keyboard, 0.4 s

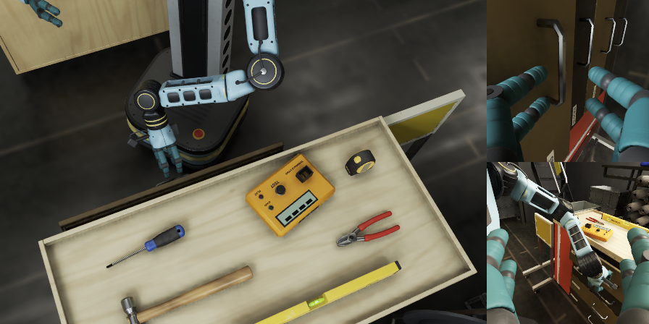R -342 968 869, 96 7 -27, -26 -7 -96, 112, tips 19 -66 131, 19 66 131, -19 66 131, -19 -66 131. L -111 1344 615, 23 82 -53, -34 58 74, 39, tips 19 28 131, 19 -27 131, -19 -27 131, -19 28 131. Camera 2083, 6 90 43, 100 -7 0

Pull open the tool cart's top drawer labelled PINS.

L> a1 f3 x1
